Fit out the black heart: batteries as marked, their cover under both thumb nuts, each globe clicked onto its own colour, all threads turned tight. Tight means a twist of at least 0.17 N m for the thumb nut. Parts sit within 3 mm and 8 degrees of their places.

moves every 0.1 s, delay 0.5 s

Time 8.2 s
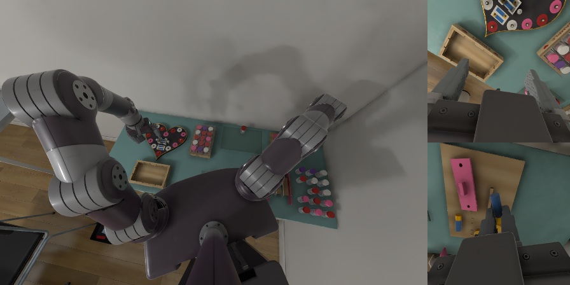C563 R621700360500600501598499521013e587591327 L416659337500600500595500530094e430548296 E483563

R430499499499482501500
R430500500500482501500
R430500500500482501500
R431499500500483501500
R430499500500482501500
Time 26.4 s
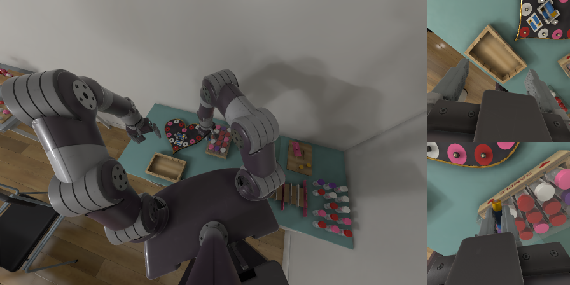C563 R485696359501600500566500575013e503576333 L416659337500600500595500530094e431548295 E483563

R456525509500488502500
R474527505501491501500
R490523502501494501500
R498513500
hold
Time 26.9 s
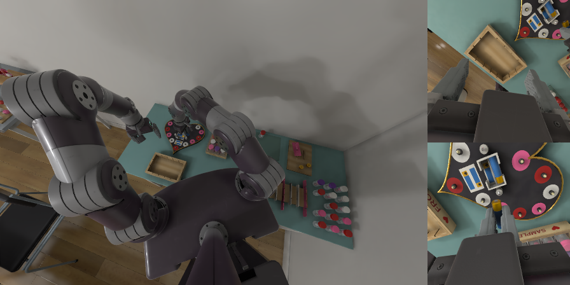C563 R450698367501600500541500591013e486590332 L416659337500600500595500530094e431548295 E483563

hold
hold
hold
hold
R502499499
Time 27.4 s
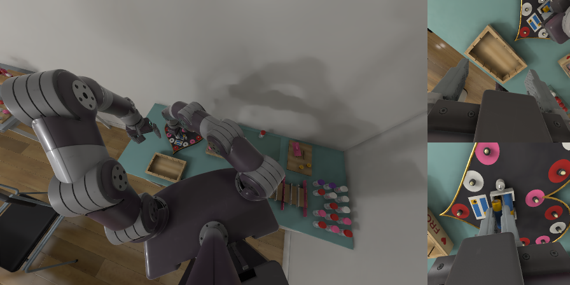C563 R440709369500600500530500595013e480608332 L416659336500600500595500530094e431548295 E483563

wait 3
R501504500500499500500
R502509500
R502510500
R501506500
R501503499
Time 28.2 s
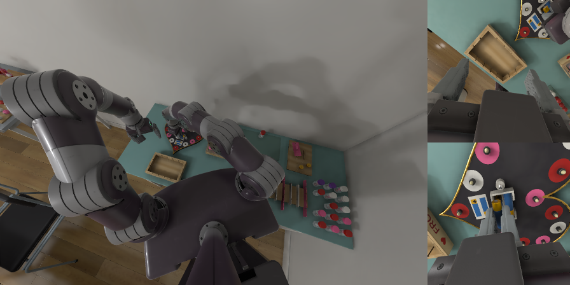C563 R440709369500600500530500595013e480608332 L416659337500600500595500530094e431548295 E483563

hold
hold
hold
R501500499500499501510
R501500499500499501505
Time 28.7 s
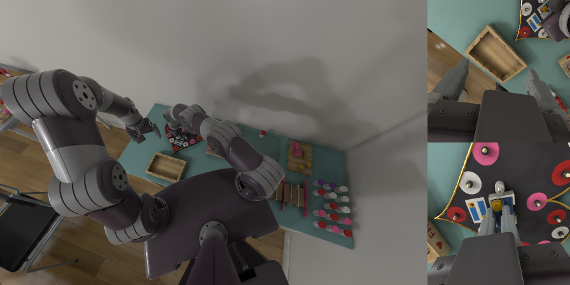C563 R441713369500600500530500596013e480612332 L416659337500600500595500530094e431548295 E483563

R501499499500500500500
hold
R501496500
R501491499
R501489500
R502491501
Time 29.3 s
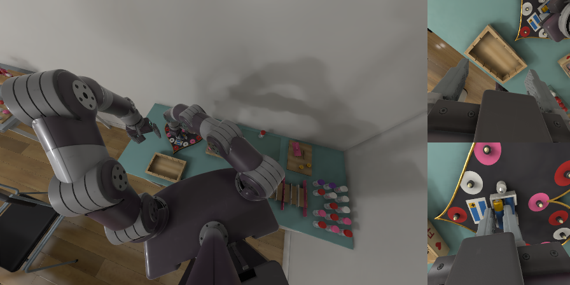C563 R441713369500600500529500596018e480612332 L416659337500600500595500530094e431548295 E483563

R502495502
hold
hold
hold
R501499499500500500482
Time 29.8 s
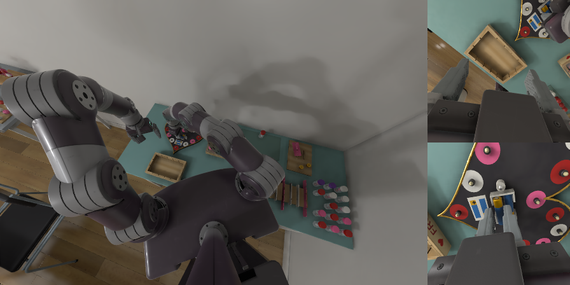C563 R441710370500600500529500596018e480609332 L416659337500600500595500530094e431548295 E483563

hold
hold
hold
R501501499
R501504499
R501506500
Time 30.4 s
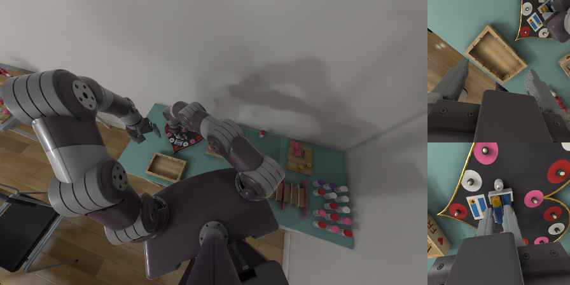C563 R441709370500600500529500596003e480609333 L416659337500600500595500530094e431548295 E483563

R501507500
R502510499
R502512499
R502511499
R502509499
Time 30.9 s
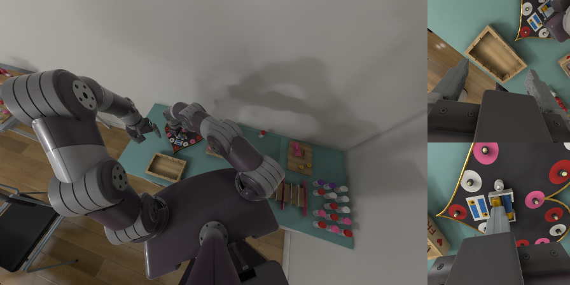C563 R441710370500600500529500596000e480610333 L416659337500600500595500530094e431548295 E483563

R502508499
hold
hold
R502496499
R503483499500500500526
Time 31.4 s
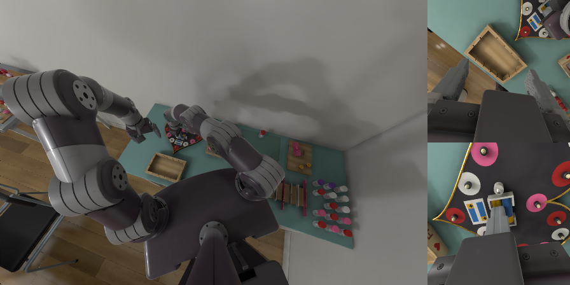C563 R441713371500600500529500596000e480613333 L416659337500600500595500530094e431548296 E483563

R508467499501503500500
R519459496500506499500
R539464494500509498500
R557475493499512497500
R568487492499513496500
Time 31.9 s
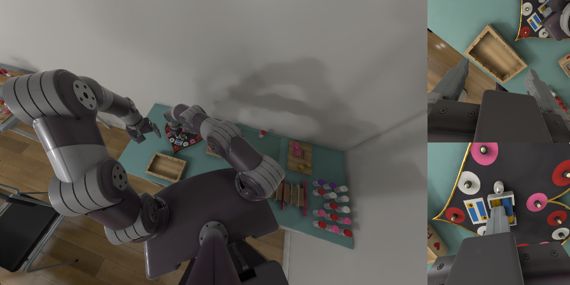C563 R441712370500600499529500596000e480613333 L416659337500600500595500530094e431548296 E483563

R571495491499514496500
R573498491499514496500
R573499491499514496500
R573499490500514496500
R573499490500514496500
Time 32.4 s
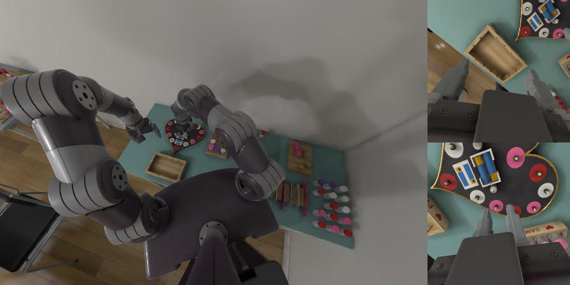C563 R459696369502600500543499590026e487589333 L416659337500600500595500530094e431548296 E483563

R572499490500514495500
R572499491500514495500
R572499491500514495500
R572499490501514496500
R572499490501514496500
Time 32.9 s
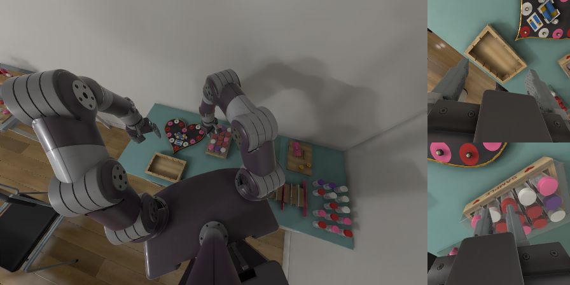C563 R497696364507600498565497576026e505578336 L416659337500600500595500530094e431548295 E483563

R572499491501514495500
R571499491501514495500
R572499492502514495500
R572499492502514495500
R572499491501514494500
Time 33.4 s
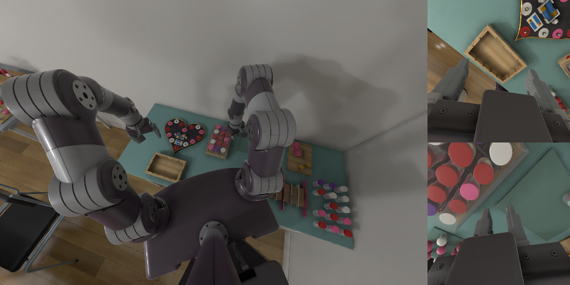C563 R535696360512599496582492557026e528574338 L416659337500600500595500530094e430548295 E483563

R572498491501514494500
R572498492502514495500
R572499492502513495500
R573499491502513494500
R571499491503514494500
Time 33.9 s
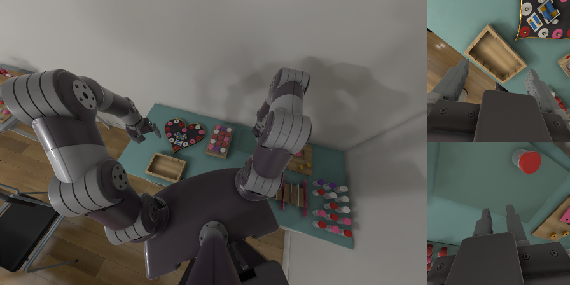C563 R573696356517598495593485534026e553575335 L416659337500600500595500530094e430548295 E483563

R570502492503514495500
R560508493502512495500
R547514494502509496500
R528517496501506497500
R511518497501503497500
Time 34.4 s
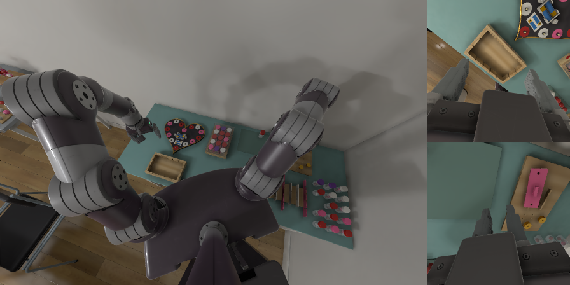C563 R611696352523597493597477510026e574580329 L416659337500600500595500530094e430548295 E483563

R502511498501501498500
R500503499
hold
hold
hold
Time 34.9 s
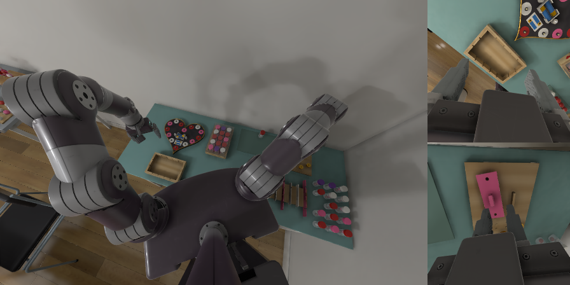C563 R635703350527596491596473492026e588592325 L416659337500600500595500530094e429548296 E483563

hold
R499499499
R498499499
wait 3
R497504500
R495510501
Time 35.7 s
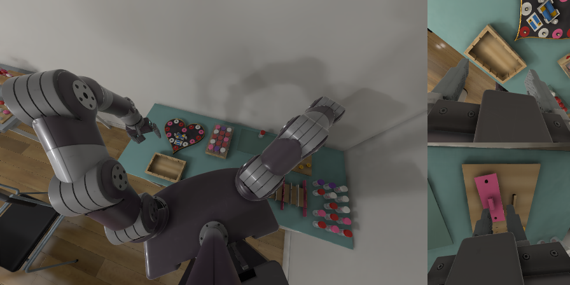C563 R635705349528596492596472492026e588595326 L416659337500600500595500530094e430548296 E483563

R496515501
R499517500500500500500
R501516499
R503512498
R502506498
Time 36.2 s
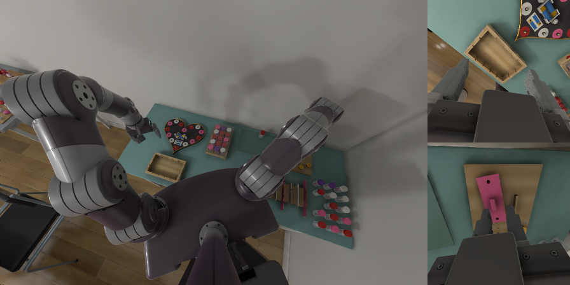C563 R635707350528596492596472492026e588595326 L416659337500600500595500530094e430548296 E483563

hold
hold
R499499499500500500474
R499499499
hold
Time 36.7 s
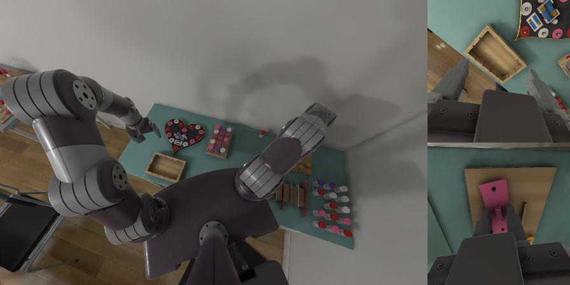C563 R635715350527596492596472492026e589603327 L416659337500600500595500530094e430548295 E483563

hold
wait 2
R499488499
R498476499
R490464500500497501500
R478459502499493502500
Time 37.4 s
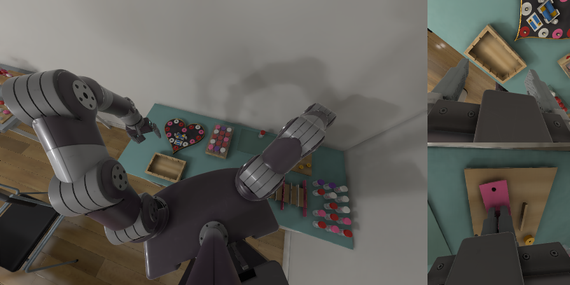C563 R635715350528596492596472492007e589604327 L416659337500600500595500530094e430548296 E483563

R460465504497490503500
R444475505497488504500
R433487506497487505500
R429495507497487505500
R430499507498487505500
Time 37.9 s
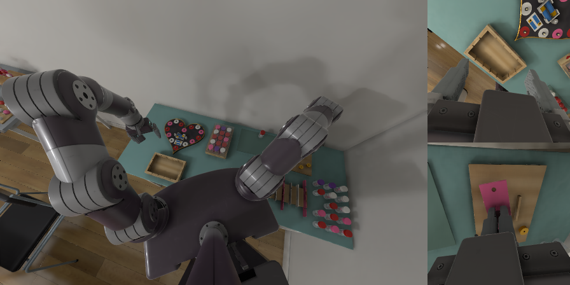C563 R632704350527596493596472495007e587595326 L416659337500600500595500530094e429548295 E483563

R429500506498487505500
R430500506498487505500
R429500506498487505500
R429499507499487504500
R429500507499487504500
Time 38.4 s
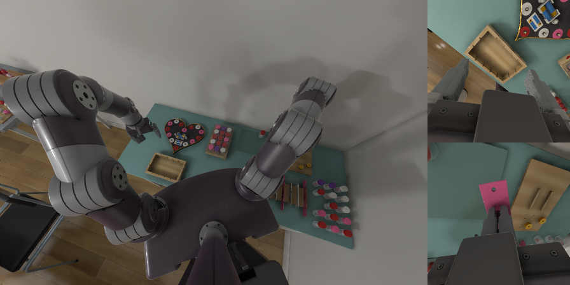C563 R601695354523597493596478518007e572579329 L416659337500600500595500530094e430548296 E483563

R429500506498487505500
R429500507499487505500
R429500507499486505500
R430500507499486505500
R430500507499487505500
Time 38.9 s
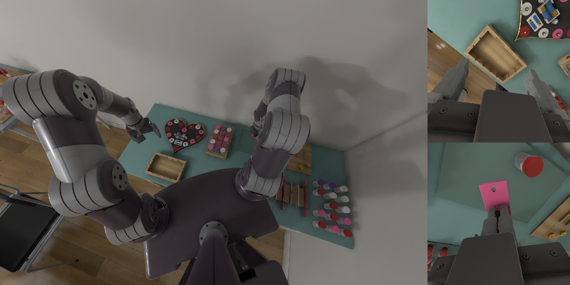C563 R564696358519598495590485541007e550575335 L416659337500600500595500530094e430548295 E483563

R430500507499487505500
R429500507499486505500
R430500507500486504500
R430500507500487504500
R429500507500487505500
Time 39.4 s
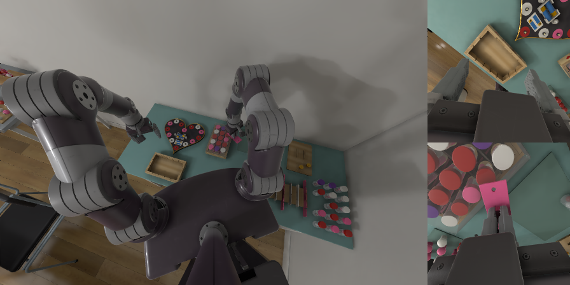C563 R526696362513599496578492562007e526574338 L416659337500600500595500530094e430548295 E483563

R429500508500487505500
R429500508500486504500
R429501508500486504500
R431503507501487504500
R438510506501488504500
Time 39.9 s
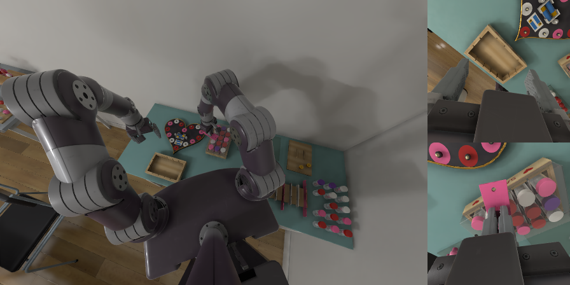C563 R489696366508600498561497579007e504578336 L416659337500600500595500530094e431548295 E483563

R449518505501489504500
R469521503501492503500
R486520501501495503500
R497512500
hold
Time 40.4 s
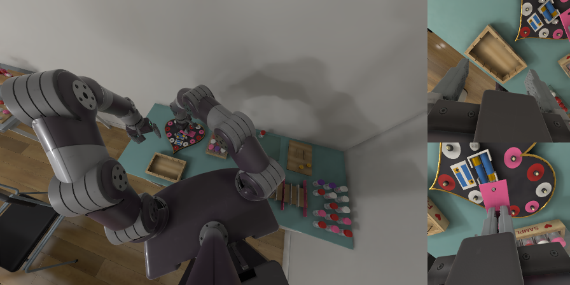C563 R453697370503600499540499592007e487590333 L416659337500600500595500530094e431548295 E483563

R501500499
hold
hold
R501499500
R501502500500499500500
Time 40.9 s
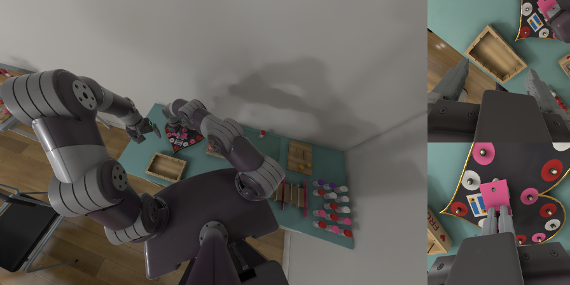C563 R441706371500600500531500595007e480606333 L416659336500600500595500530094e431548295 E483563

R502507501
R502509501
R501508500
R500506499
R500505499
R501503499
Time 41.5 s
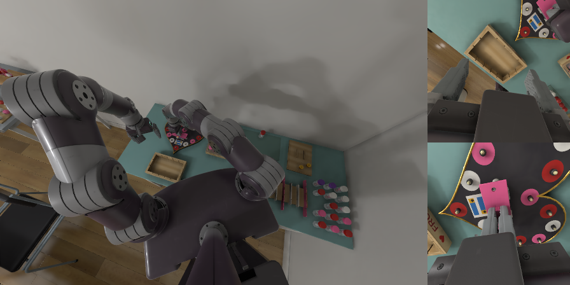C563 R441707371500600500530500595007e480606333 L416659337500600500595500530094e431548295 E483563

hold
hold
R501501499500500500513
hold
hold
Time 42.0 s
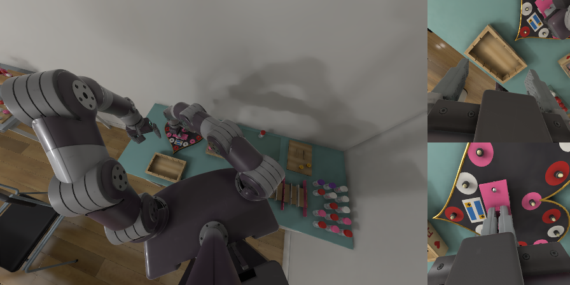C563 R441711372500600500530500595007e480611333 L416659337500600500595500530094e431548295 E483563

R501498500
R501493500
R501483499
R505474498500499500500
R511468496
R526470492500499500518
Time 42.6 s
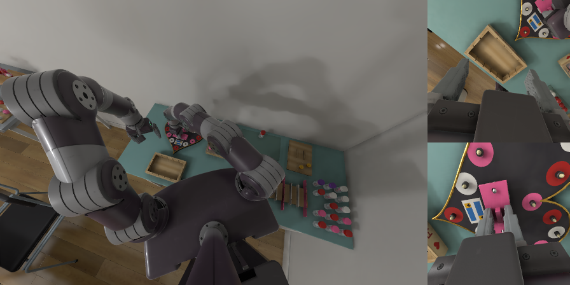C563 R441712372500600500530500595020e480612333 L416659337500600500595500530094e431548295 E483563

R544478487500498500500
R558487483499497499500
R565493482499497499500
R568497481500496499500
R568499480500496499500
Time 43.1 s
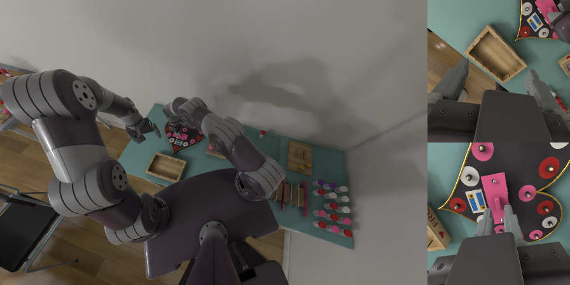C563 R443702371500600500529500596020e482601333 L416659336500600500595500530094e431548295 E483563

R568500480499497499500e536484500 Le500501502
R567500480499497499500
R567500480499497499500
R567499480500496499500
R567499480500496499500
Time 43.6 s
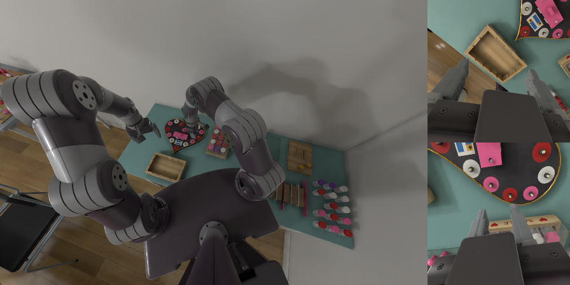C563 R472696364499600501524499597038e495580333 L416659337500600500595500530094e431548295 E483563

R567500480500497499500
R566500480499497499500
R567499480499497499500e551497496
R567500480500497500500e552500486 Le500501501
R567500480500496500500e554501482
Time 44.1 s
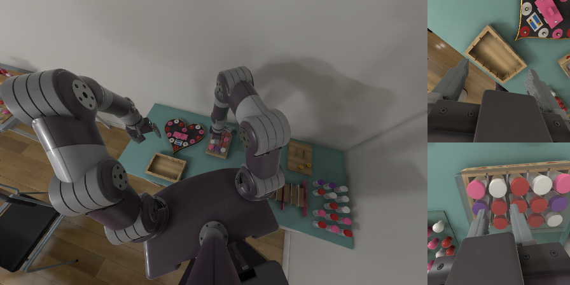C563 R507696354499600500518500598038e516572333 L416659337500600500595500530094e430548296 E483563

R567499481500496499500e552501483
R567499480500497499500e551501484
R566500481500497499500e547503479
R567499482500497499500e544504476 Le501501500
R566499480500496499500
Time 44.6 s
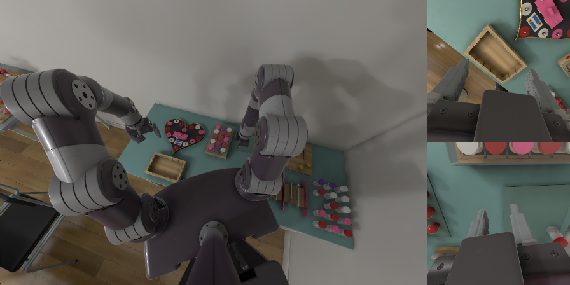C563 R543696344499600500512500599038e542570331 L416659337500600500595500530094e430548295 E483563

R567499479500496499500
R567500480499497499500
R567500480499497499500
R566501480500497499500
R566503481500496498500
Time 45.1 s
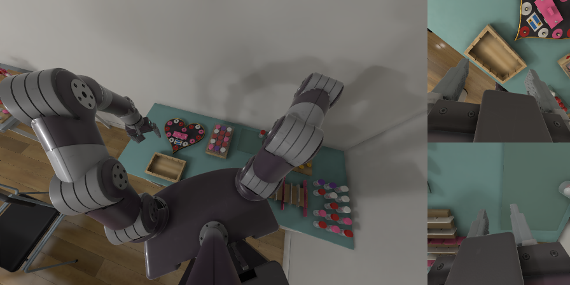C563 R578695335499600501506500600038e568570320 L416658337500600500595500530094e430547295 E483563

R560509482
R548518485499497499500
R531523490
R515524495
R504517498
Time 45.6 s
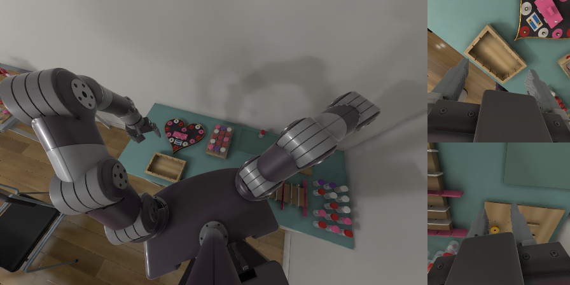C563 R613695325498600501500499600038e587576309 L416659337500600500595500530094e430547296 E483563

hold
R500501499
hold
hold
R500509498
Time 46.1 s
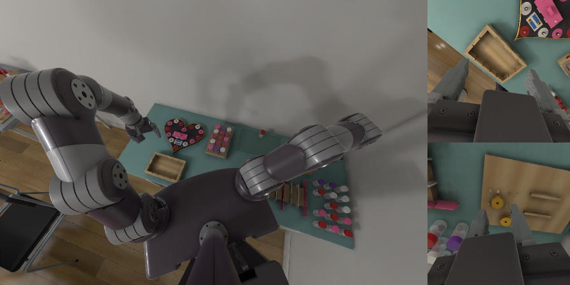C563 R634705319499600500495500600038e598590304 L416658337500600500595500530094e429547296 E483563

R499519497
R499523498
R500521499501500499500
R500512499
hold
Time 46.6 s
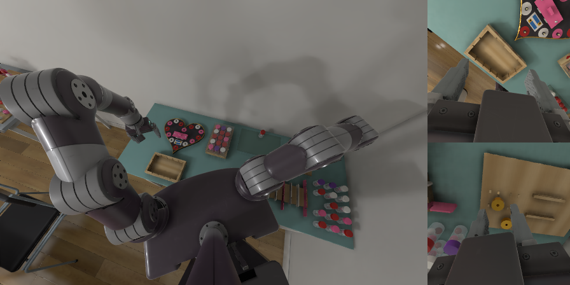C563 R635707319500600500496500600038e599592304 L416658337500600500595500530094e430547296 E483563

R499499499
hold
hold
R500499499500500500462
hold
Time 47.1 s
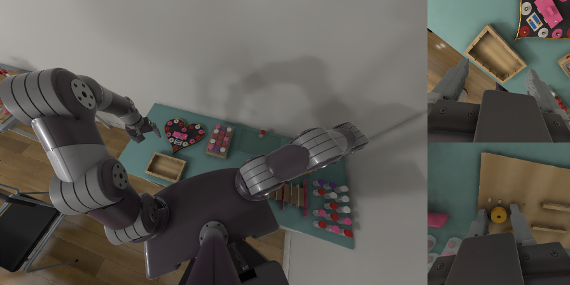C563 R635717319500600500496500600038e601600304 L416658337500600500595500530094e429547296 E483563

hold
hold
hold
hold
R499488500
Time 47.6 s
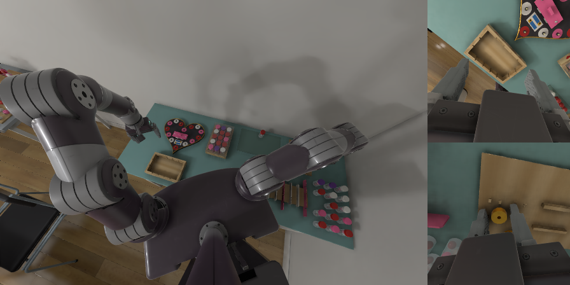C563 R635717319500600500495500600024e601601304 L416658337500600500595500530094e430547296 E483563

R498476500500499500500
R492463501500495500500
R482456503500490500500
R465460508500485501500
R449470513500482501500
R438482517499481501500
R434493518499481501500
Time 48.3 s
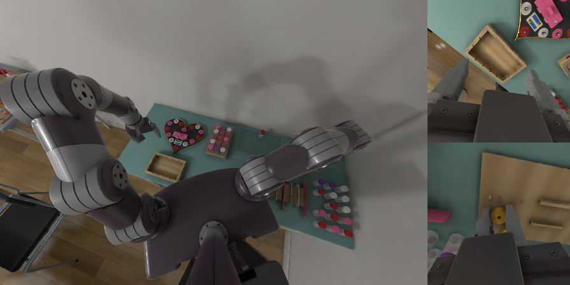C563 R634713319501600500495500600024e600596304 L416658337500600500595500530094e429547296 E483563

R432498517500481501500
R432499517501481502500
R432500517500481502500
R432500517500481501500
R431499517501480501500
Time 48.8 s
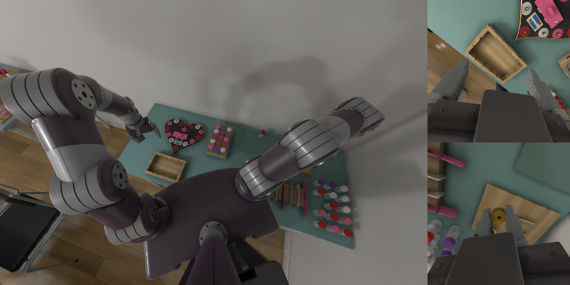C563 R614695325501600500468500595024e587575309 L416658337500600500595500530094e430547296 E483563

R431499517501480501500
R432499517500481501500e449500515 Le500500501
R432499517500481501500
R432499517500481501500
R432499518500481501500
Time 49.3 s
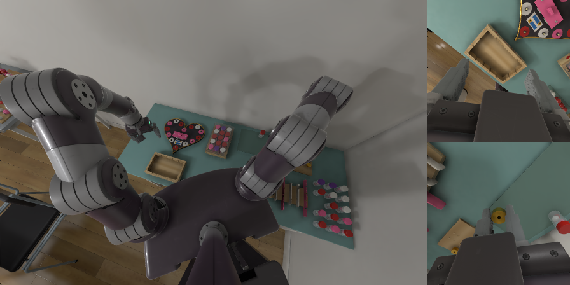C563 R579695334501600500438501578024e568570320 L416658337500600500595500530094e430547296 E483563

R432499519500480501500
R432500518500480501500
R432500517500481501500
R432499517500481501500
R432499518500481502500
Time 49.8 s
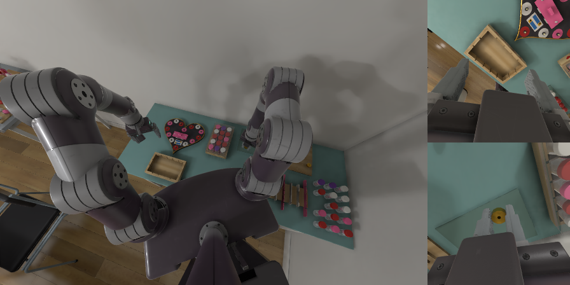C563 R543695343501600500414501552024e541569329 L416659337500600500595500530094e430547296 E483563

R431500518500481502500
R432500518500480501500
R432500518500480501500
R432501518500481502500
R433503517500481502500
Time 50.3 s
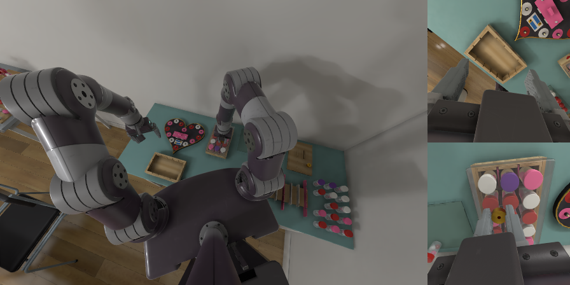C563 R508695353501600500402501518024e516572331 L416659337500600500595500530094e430547295 E483563

R441510515500482501500
R451517513501485501500
R470521508501489501500
R487520503501493502500
R497512500
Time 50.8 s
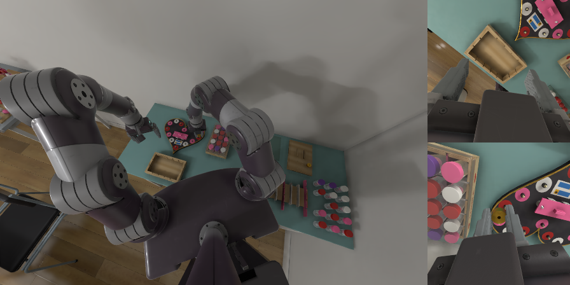C563 R472695363501600500402501483024e496581331 L416659337500600500595500530094e431547295 E483563

R500504499
R500500499500500500500
R500499499
hold
hold
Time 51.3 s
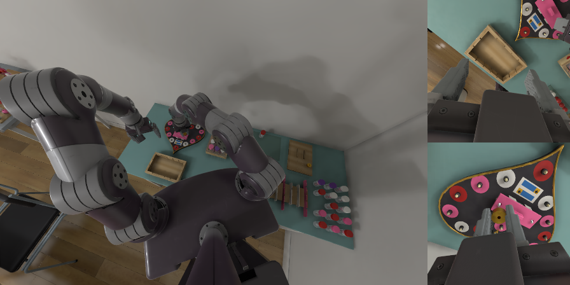C563 R451704369500600500409500460024e485598332 L417659336500600500595500530094e431547295 E483563

hold
R502499499
hold
R502499500
hold
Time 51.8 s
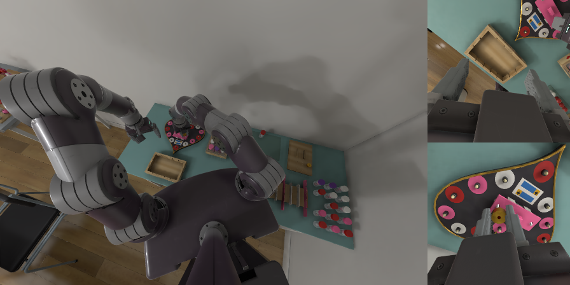C563 R450705369500600500409500459024e485599332 L416659337500600500595500530094e431547295 E483563

hold
hold
R501503499
R501507500
R501507500
R501505499
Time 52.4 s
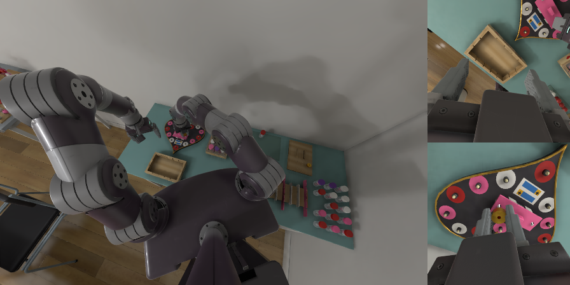C563 R451705369500600500409500459024e485599333 L416659337500600500595500530094e431547295 E483563

R501504499
R501503499500504500500
R501502499500524500500
R501501499500546500500
R501500499500557500500
R501499500501559500500
